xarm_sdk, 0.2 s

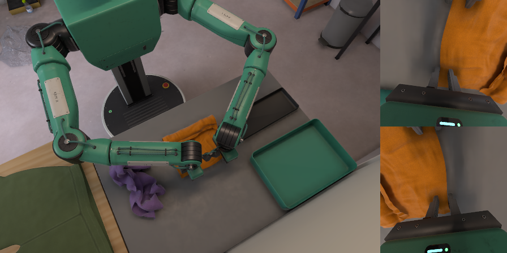R 657 5 773, -1 -1 -100, 100 -5 -1, 25. L 663 150 773, 0 1 -100, -100 4 0, 22. Base. Camera 899 -113 1767, -38 19 -91, 49 87 -2
right.set_servo_cartesian([656.6, 5.0, 772.9, -179.4, 0.6, 87.4])
right.set_gripper_position(191)
left.set_servo_cartesian([662.7, 149.5, 773.0, 179.8, 0.4, -92.2])
left.set_gripper_position(168)
base.move(0.0, 0.0, 0.0)

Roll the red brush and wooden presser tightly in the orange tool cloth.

right.set_servo_cartesian([656.5, 4.5, 769.0, -179.3, 0.6, 87.4])
right.set_gripper_position(152)
left.set_servo_cartesian([662.5, 149.9, 769.5, 179.7, 0.4, -92.2])
left.set_gripper_position(130)
base.move(0.1, -0.1, 0.0)
